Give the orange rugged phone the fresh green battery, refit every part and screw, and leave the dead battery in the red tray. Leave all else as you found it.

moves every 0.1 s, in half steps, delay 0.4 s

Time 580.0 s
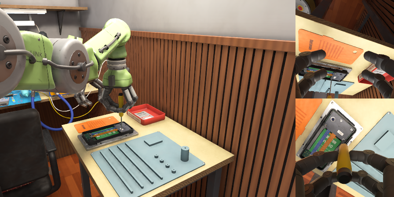C520 R474572421500600500596500471011t519486630i518513631m482506630r482494630e457518346 L443581466534590474561500579060t518538638i518462639m482461639r482538639e395533410

R500504496
R498504496
hold
hold
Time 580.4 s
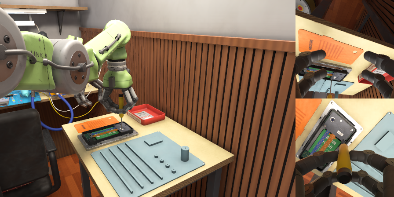C520 R474573421500600500596500471011t519486630i518513631m482506630r482494630e457519346 L443581466534590474561500579060t518538638i518462639m482461639r482538639e395533410

hold
R500496496
R500492496
R500490496
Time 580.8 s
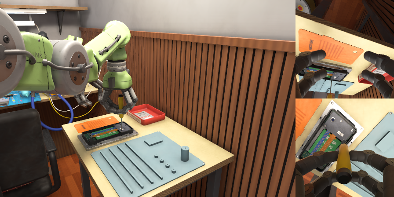C520 R474574421500600501596500471011t519486630i518513631m482506630r482494630e457519346 L443581466534590474561500579060t518538638i518462639m482461639r482538639e395533410

R500492496
R500494496
hold
hold
hold
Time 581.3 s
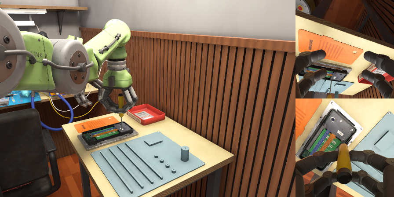C520 R474573421500600500596500471011t519486630i518513631m482506630r482494630e457519346 L443581466534590474561500579060t518538638i518462639m482461639r482538639e395533410

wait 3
R498502498
R498504498
R498504498
R500504496
R500504496
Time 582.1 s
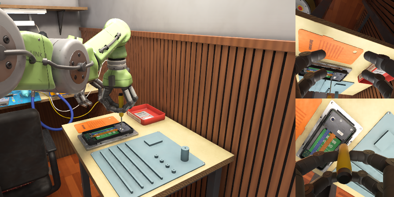C520 R474572421500600500596500471011t519486630i518513631m482506630r482494630e457518346 L443581466534590474561500579060t518538638i518462639m482461639r482538639e395533410

R500504496
hold
hold
R494500498500526500500
